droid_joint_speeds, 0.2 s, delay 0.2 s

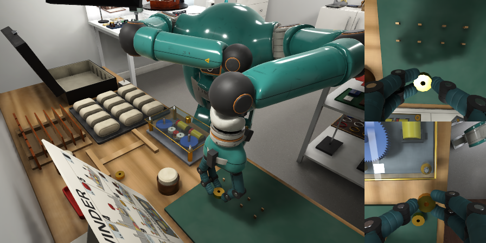R joints 127 18 -78 82 99 -87 -68, 423 149 864, -1 1 -100, -94 34 1, 14, tips 0 -17 145, 12 15 147, -12 14 146. L joints 124 58 -90 74 -76 85 109, 619 194 878, 0 1 -100, 39 92 1, 14, tips 0 15 145, 12 -15 147, -12 -17 147. Torso joints 360. Base. Camera 953 273 1291, -73 -37 -57, -45 89 -1

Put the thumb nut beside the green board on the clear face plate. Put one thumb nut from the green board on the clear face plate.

[-0.05, 0.62, 0.16, 0.93, 0.11, -0.07, -0.07, 1.00, 0.000, 0.000, 0.000, 0.000, 0.000, 0.000, 0.000, 0.000, 0.000, 0.26, -0.03, -0.08, 0.72, 0.17, -0.14, 0.73, 1.00, 0.000, 0.000, 0.000, 0.000, 0.000, 0.000, 0.000, 0.000, 0.000, -0.001, 0.000, 0.000, 0.00]
